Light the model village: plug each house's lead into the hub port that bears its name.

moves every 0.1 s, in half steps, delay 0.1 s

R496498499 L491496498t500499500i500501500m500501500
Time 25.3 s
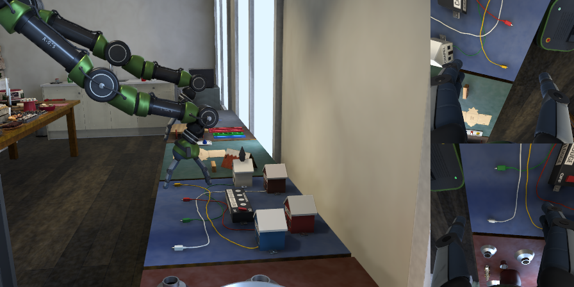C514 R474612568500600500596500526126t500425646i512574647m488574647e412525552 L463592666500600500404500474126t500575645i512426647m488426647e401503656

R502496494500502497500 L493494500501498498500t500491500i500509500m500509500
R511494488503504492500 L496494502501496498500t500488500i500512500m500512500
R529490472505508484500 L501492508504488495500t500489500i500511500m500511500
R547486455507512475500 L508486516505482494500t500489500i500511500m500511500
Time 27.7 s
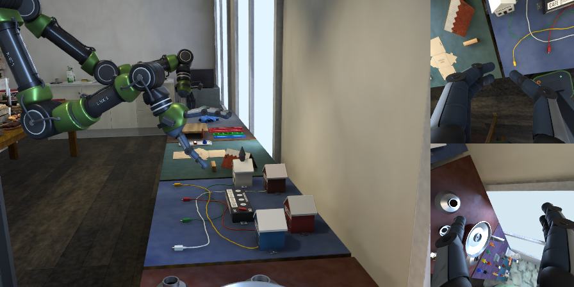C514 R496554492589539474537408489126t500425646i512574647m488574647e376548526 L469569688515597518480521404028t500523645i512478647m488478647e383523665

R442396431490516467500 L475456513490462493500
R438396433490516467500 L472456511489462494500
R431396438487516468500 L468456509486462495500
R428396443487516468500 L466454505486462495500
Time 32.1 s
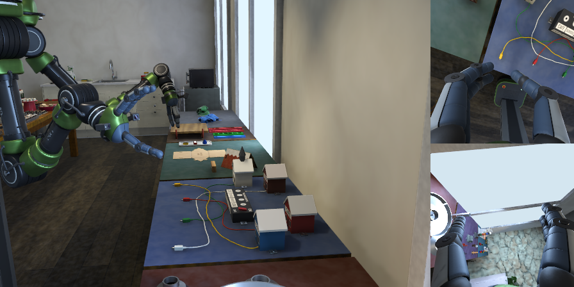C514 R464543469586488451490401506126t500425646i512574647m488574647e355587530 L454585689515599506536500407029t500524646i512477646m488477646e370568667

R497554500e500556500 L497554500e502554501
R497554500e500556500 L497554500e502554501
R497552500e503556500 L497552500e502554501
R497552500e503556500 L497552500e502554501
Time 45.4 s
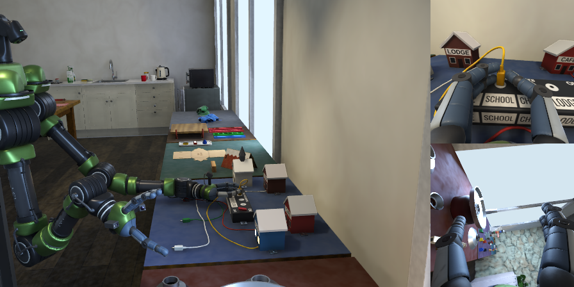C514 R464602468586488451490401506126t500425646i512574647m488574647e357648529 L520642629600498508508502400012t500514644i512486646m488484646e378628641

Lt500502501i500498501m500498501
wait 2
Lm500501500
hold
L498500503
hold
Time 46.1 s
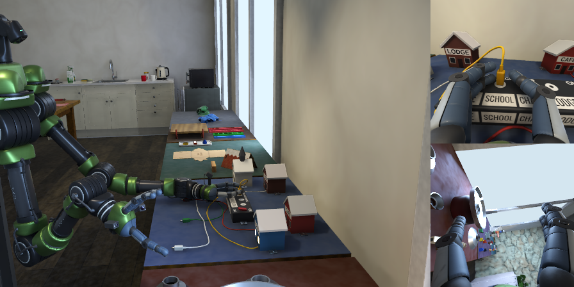C514 R464602468586488451490401506126t500425646i512574647m488574647e357648529 L520642629600498508508502400021t500520646i512481647m488481647e378628641

hold
L497498500
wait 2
L493496500500500503500t500504500i500496500m500496500
L486494499500500507500
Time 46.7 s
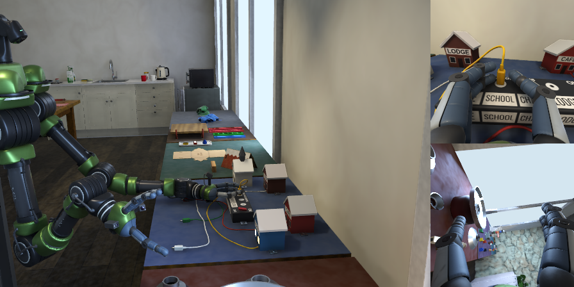C514 R464602468586488451490401506126t500425646i512574647m488574647e357648529 L520642629600498508508502400022t500520646i512481647m488481647e377628641

L471490498496500515500
L455486496495498524500
L436482495495498534500
L424480495493496542500
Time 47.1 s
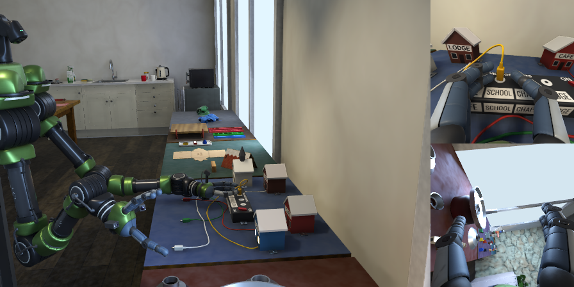C514 R464602468586488451490401506126t500425646i512574647m488574647e357648529 L515641629599507508508501400029t500524646i512478647m488478647e373631641

L418480493492496547500
L418480488493494550500
L422484484491494551500
L427486477493494552500
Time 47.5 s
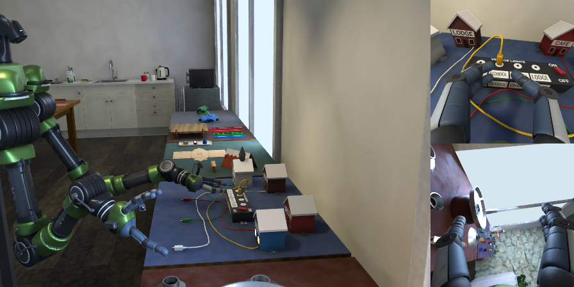C514 R463602468586488451490401506126t500425646i512574647m488574647e357648529 L503639626594532508509500400029t500524646i512477647m488478647e364637640

L431490468493494552500
L435490461493494552500
L442492451491494551500
L446494442491494551500
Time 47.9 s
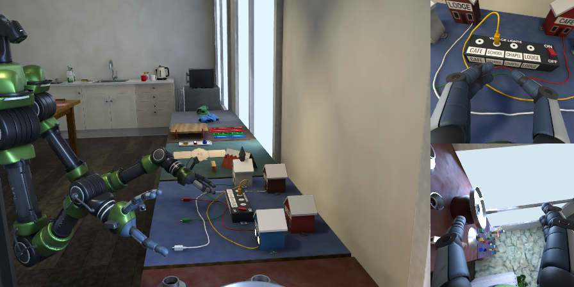C514 R464602468586488451490401506126t500425646i512574647m488574647e357648529 L491638621581558509512499401029t500524646i512477647m488478647e363637639

L453496437493494550500
L456500429493494550500
L460504427493496550500
L461508425491496551500
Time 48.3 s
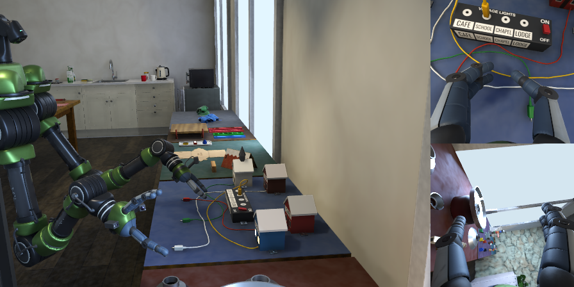C514 R464602468586488451490401506126t500425646i512574647m488574647e357648529 L484638610562578508515499401029t500524646i512477647m488477647e369634634

L462514428491496551500
L462518428491496551500
L464524432493496550500
L468526436492496547500
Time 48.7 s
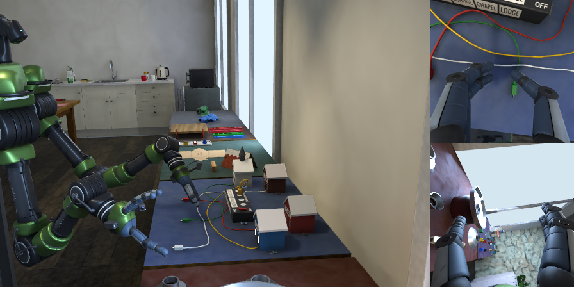C514 R464602468586488451490401506126t500425646i512574647m488574647e357648529 L476642597534594505518499402029t500524646i512477647m488478647e378627628

L475524451494498538500
L479518464495498526500
L486510479498500516500
hold
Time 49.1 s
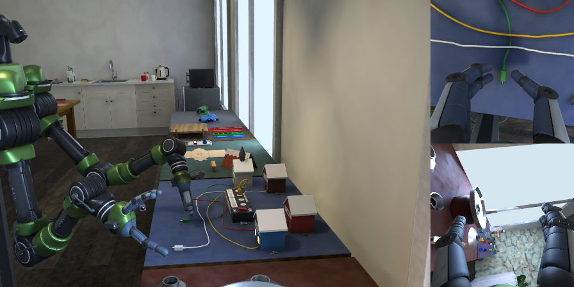C514 R464602468586488451490401506126t500425646i512574647m488574647e357648529 L473646590517598503520500402029t500524646i512477647m488478647e382623625

hold
hold
hold
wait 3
L499508502497500508500
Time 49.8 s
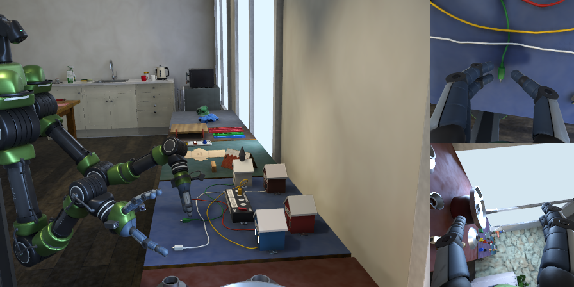C514 R464602468586488451490401506126t500425646i512574647m488574647e357648529 L472646589515599503519500402029t500524646i512477647m488478647e382622625

L497520500496498515500
L496532502494498521500
L496540502493498522500t500495500i500506500m500505500
L498536503495500516500t500494500m500506500
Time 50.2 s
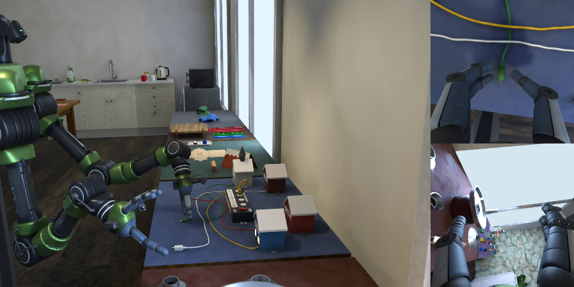C514 R464602468586488451490401506126t500425646i512574647m488574647e357648529 L472650590505600501520500402028t500523646i512478647m488478647e385620625

L497526500497500510500i500507500
L497514500t500494499i500507499m500506499
Lt500494500i500507500m500506500
L497502500499500502500i500506500m500506500
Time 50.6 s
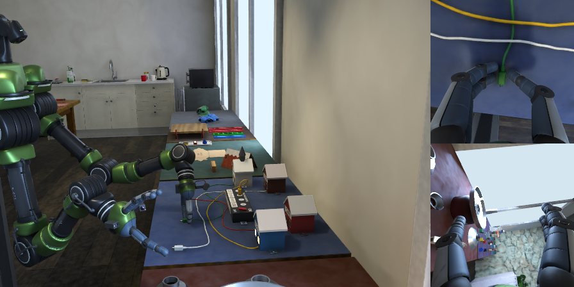C514 R464602468586488451490401506126t500425646i512574647m488574647e357648529 L472654590501600500520500402015t500517645i512485647m488484647e386619626

Lt500495500i500506500m500505500
Lt500501500i500506500m500500499
Lt500495498i500504498m500505498
Lt500486493i500510495m500511495
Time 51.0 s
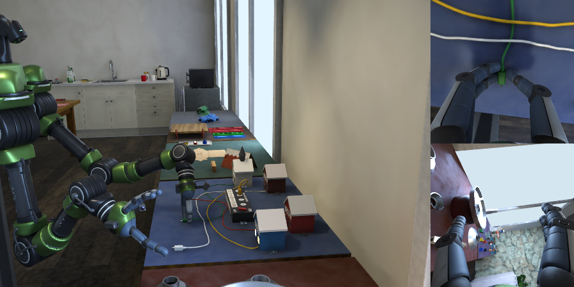C514 R464602469586488451490401506126t500425646i512574647m488574647e357648529 L472653590500600500520500402010t500515646i512489648m488486647e386619626

Lt500478489i500516492m500517493
Lt500477488i500518491m500519492
hold
hold
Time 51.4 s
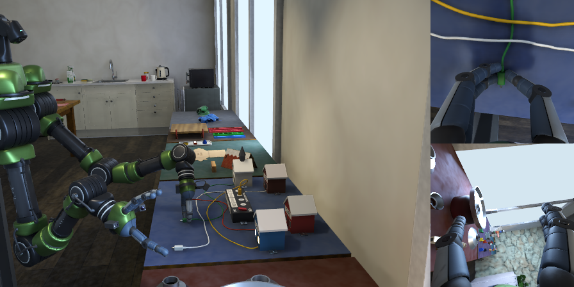C514 R464602468586488451490401506126t500425646i512574647m488574647e357648529 L472654590500600500520500402006t500512644i512490646m488487646e386619626

hold
L499494502501500496500
L499484504501500488500
L502466507504502475500
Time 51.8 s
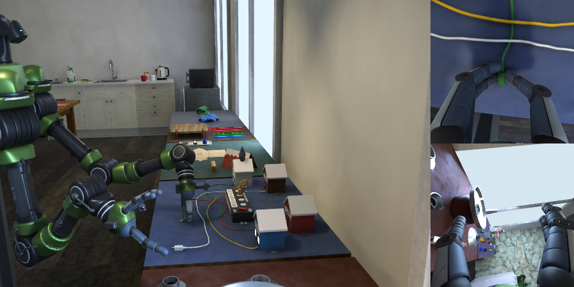C514 R464602468586488451490401506126t500425646i512574647m488574647e357648529 L472654590501600500520500402006t500512644i512490646m488487647e386619626

L506450512507504465500
L510444520507504458500
L515444526508504453500
L522452534509504452500
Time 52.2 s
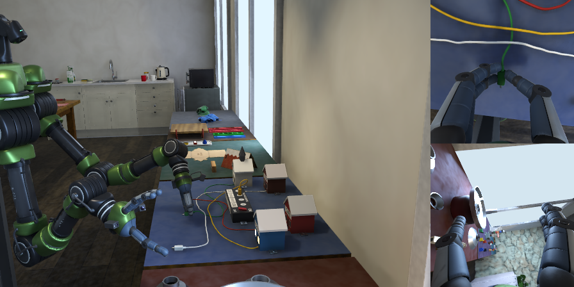C514 R464602468586488451490401506126t500425646i512574647m488574647e357648529 L474646592520598503518499402006t500511644i512490646m488487647e382623626

L529458542509504452500
L534466548509504452500
L537474553507502450500
L541480556507504450500
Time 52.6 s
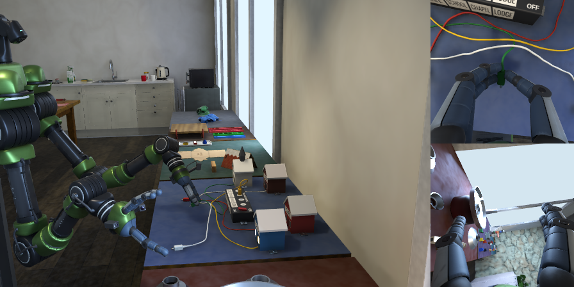C514 R464602468586488451490401506126t500425646i512574647m488574647e357648529 L479640598545589506516499401006t500511644i512490646m488487647e376628628

L543482555507504450500
L547484551510504450500
L549488547509502449500
L553490543509502449500
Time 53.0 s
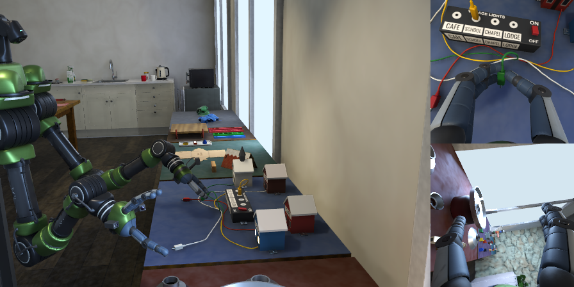C514 R464602468586488451490401506126t500425646i512574647m488574647e357648529 L488637607568573508513499401006t500511644i512490646m488487647e371632632

L554494538507504450500
L556496535507504450500
L560500530509504449500
L563502525509504449500
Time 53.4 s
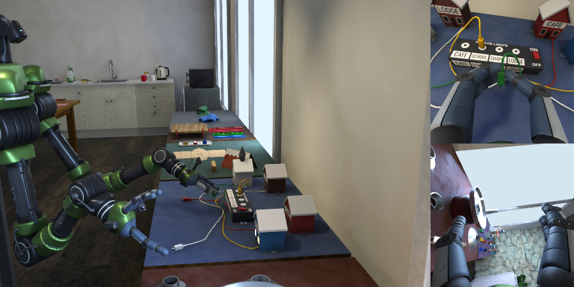C514 R464602468586488451490401506126t500425646i512574647m488574647e357648529 L497636612585551509511500401006t500511644i512490646m488487647e367635635

L566504522509504449500
L568506516509504449500
L570508513507502450500
L569508512508502453500
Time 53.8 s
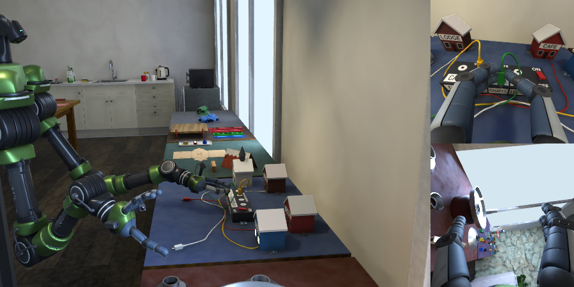C514 R464602468586488451490401506126t500425646i512574647m488574647e357648529 L509636615597525508508501400006t500511644i512490646m488487647e368635636

L564508511508502456500
L549506512508500466500
L531502509505500476500
L515498506
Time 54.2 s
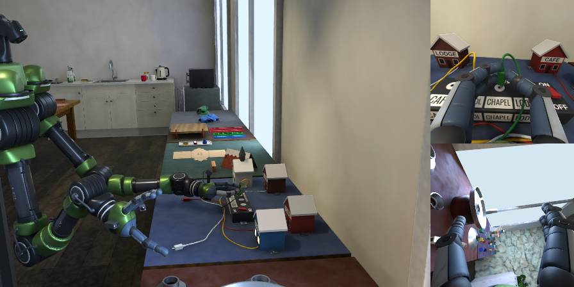C514 R464602468586488451490401506126t500425646i512574647m488574647e357648529 L519637617600503508508504400006t500511644i512490646m488487647e375630636

L506498502500500493500
hold
hold
hold
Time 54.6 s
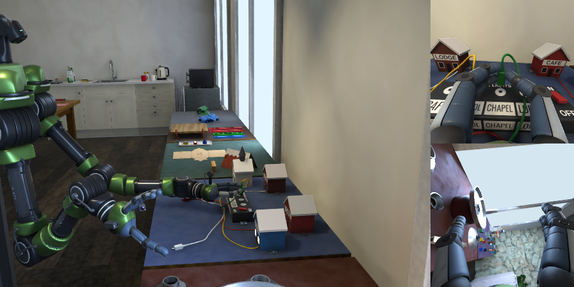C514 R464602468586488451490401506126t500425646i512574647m488574647e357648529 L521637617600498508508504400006t500511644i512490646m488487647e378627636

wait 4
L496500502
L496506502
L496512502
L496516502
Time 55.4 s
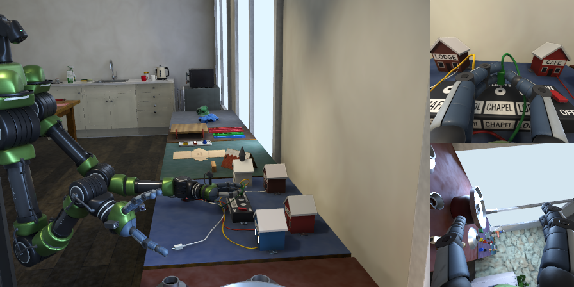C514 R464602468586488451490401506126t500425646i512574647m488574647e357648529 L521638617600498508508504400006t500511644i512490646m488487647e378628636

L498518503498500499500
L498520503
L499520502
L497522500
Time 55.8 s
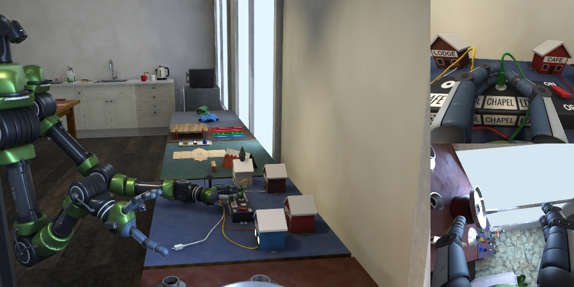C514 R464602468586488451490401506126t500425646i512574647m488574647e357648529 L521641617600498508508503400006t500511644i512490646m488487647e378627636

L497522500
L497522500
L497518500
hold
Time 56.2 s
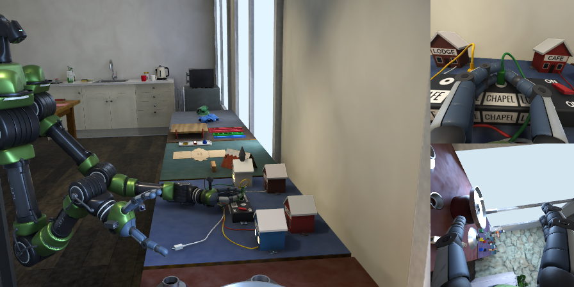C514 R463602468586488451490401506126t500425646i512574647m488574647e357648529 L521642617600497508508503400006t500511644i512490646m488487647e379626636

hold
hold
L497504500
L497492500
L497490500
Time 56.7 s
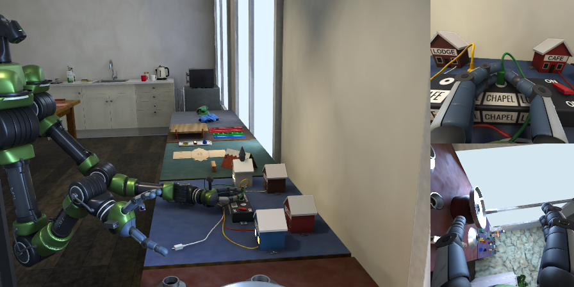C514 R463602468586488451490401506126t500425646i512574647m488574647e357648529 L521642617600497508508503400006t500511644i512490646m488487647e379626636

hold
hold
hold
hold
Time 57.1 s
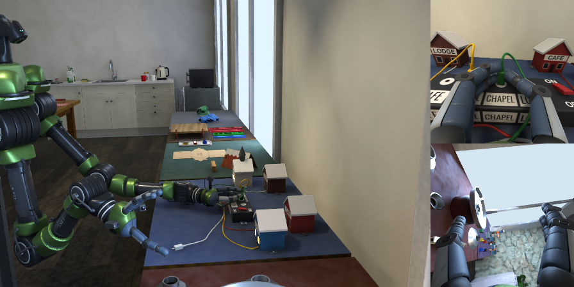C514 R464602468586488451490401506126t500425646i512574647m488574647e357648529 L521642617600498508508503400006t500511644i512490646m488487647e379627636

L497494500i500517492
L497496500t500486493i500511494m500513494
Lt500498499i500500499m500503498
Lt500507501i500492500m500496499
Lt500509502i500491501m500495500
L498498503t500509502i500491501m500495500
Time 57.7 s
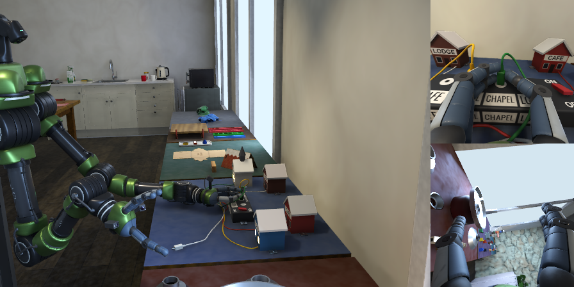C514 R464602468586488451490401506126t500425646i512574647m488574647e357648529 L521642617600498508508503400009t500513644i512488646m488485647e379627636

Lt500505501i500496500m500497500
Lt500501500i500499500m500499500
hold
L496498499500500503500t500503500i500497500m500497500
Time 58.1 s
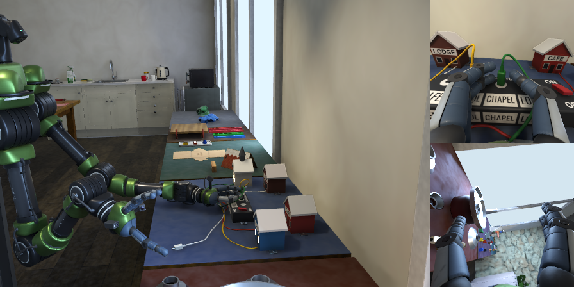C514 R464602468586488451490401506126t500425646i512574647m488574647e357648529 L521642617600498508508503400023t500521646i512481647m488481646e379627636

L490496500499502504500
L480494497499502512500m500497500
L464490498500502520500i500498500
L448486496499502532500
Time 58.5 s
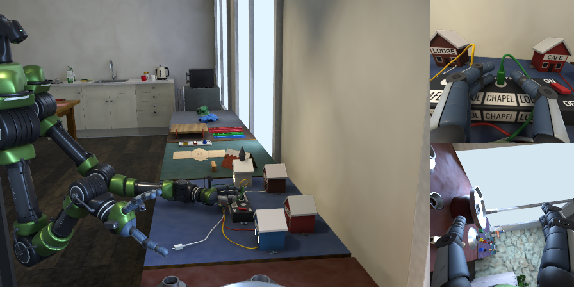C514 R464602468586488451490401506126t500425646i512574647m488574647e357648529 L520642617600500507507503400027t500523646i512478647m488478647e377628637

L435480496498502539500
L426480499498500546500
L422482504498500549500
L423484509499500552500
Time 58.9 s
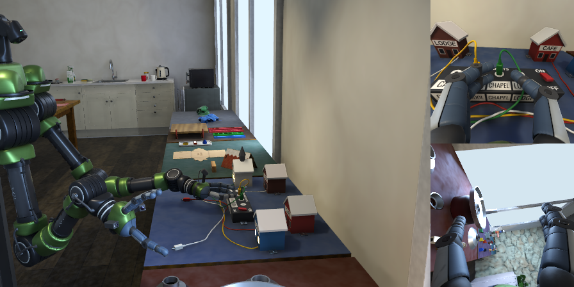C514 R464602468586488451490401506126t500425646i512574647m488574647e357648529 L511640615598519505504504400029t500524646i512477647m488478647e369634637

L425486513499500552500
L428488518499500552500
L430490522499500552500
L433492529497500553500
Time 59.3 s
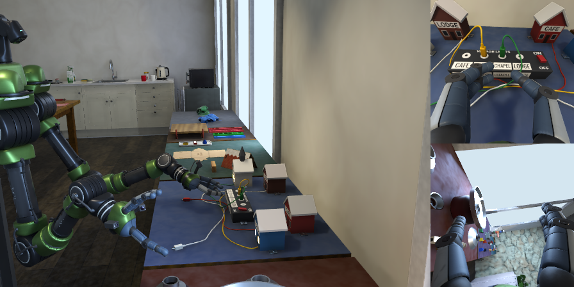C514 R464602468586488451490401506126t500425646i512574647m488574647e357648529 L499638617589546504502504400029t500524646i512477647m488478647e366636638

L435494536497500553500
L440498543499502552500
L443502549497502550500
L446506555497502550500
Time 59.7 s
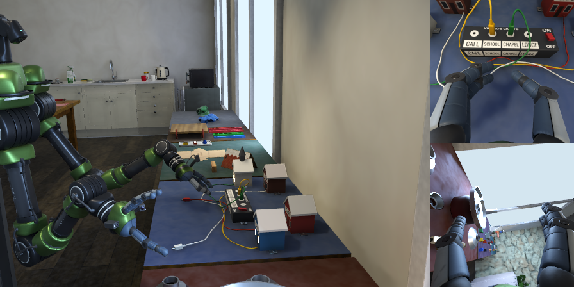C514 R464602468586488451490401506126t500425646i512574647m488574647e357648529 L488638622572569503501504400029t500524646i512477647m488478647e369634640

L448508556497502550500
L449514557499502552500
L451518555499502552500
L453522555499502552500
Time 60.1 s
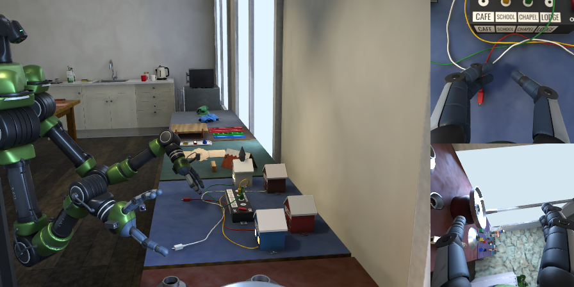C514 R464602468586488451490401506126t500425646i512574647m488574647e357648529 L479640630550587501499502400029t500524646i512477647m488478647e374630643

L456526552498502549500
L463524545497502543500
L471520535497502533500
L479514522499502522500
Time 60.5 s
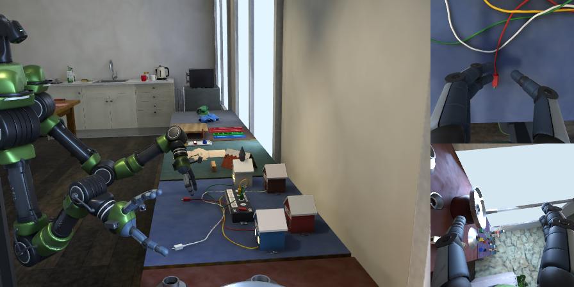C514 R464602469586488451490401506126t500425646i512574647m488574647e357648529 L471645640522597500497501400029t500524646i512477647m488478647e381625648

hold
L494502505
hold
hold
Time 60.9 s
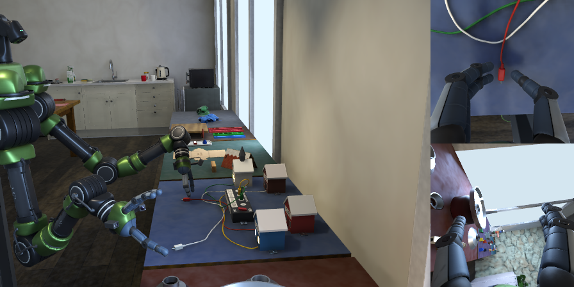C514 R464602469586488451490401506126t500425646i512574647m488574647e357648529 L469646641516599500496500400029t500524646i512477647m488478647e382624649

hold
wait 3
L497508500500500507500
L494516501501498516500
L494530501500498523500
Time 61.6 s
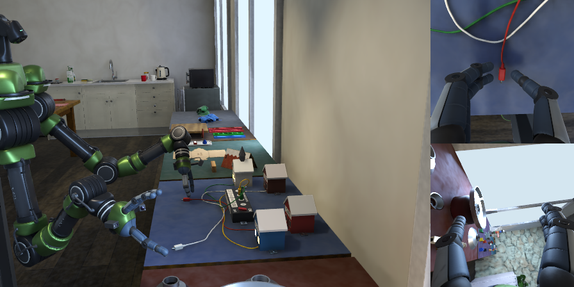C514 R464602469586488451490401506126t500425646i512574647m488574647e357648529 L469647641514599500496500400029t500524646i512477647m488478647e382624649

L496536499499498524500t500495500i500504500m500504500
L496534499500500520500t500494500i500505500m500505500
L496526499i500505500m500505500
L497514500501500506500t500494500i500505500m500505500
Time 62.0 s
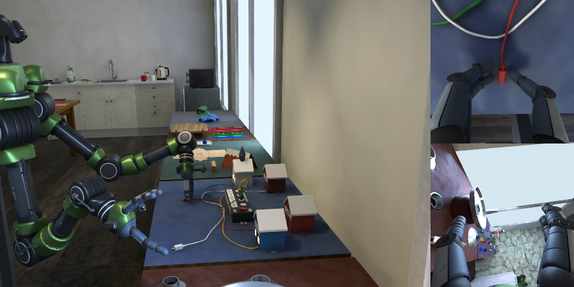C514 R464602469586488451490401506126t500425646i512574647m488574647e357648529 L468653641501600500497500400020t500519646i512481647m488482647e386620649

Lt500494500i500505500m500505500
Lt500494500i500505500m500505500
Lt500494500i500505500m500505500
Lt500499500i500505500m500501500
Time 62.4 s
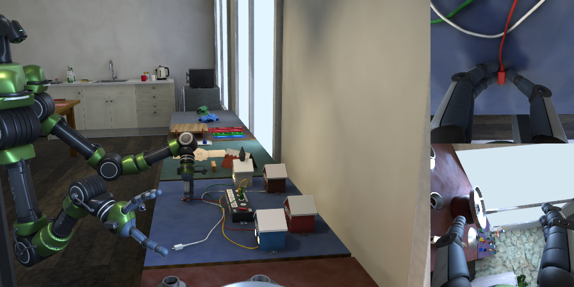C514 R463602468586488451490401506126t500425646i512574647m488574647e357648529 L468654641500600500497500400011t500514646i512486647m488486647e386620649

Li500505500
Lt500494497i500503498m500505498
Lt500485494i500509496m500512496
Lt500477489i500514493m500517493
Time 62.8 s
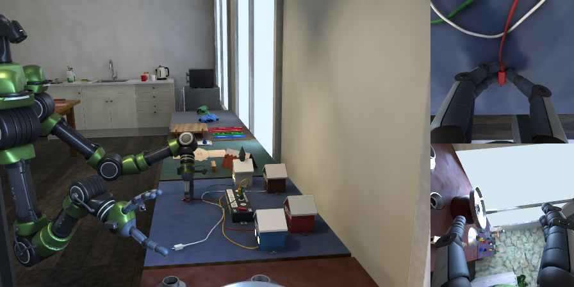C514 R464602468586488451490401506126t500425646i512574647m488574647e357648529 L468654641500600500497500400009t500513646i512488647m488487647e386620649

Lt500476487i500517492m500519491
Lt500477488m500519492
hold
hold
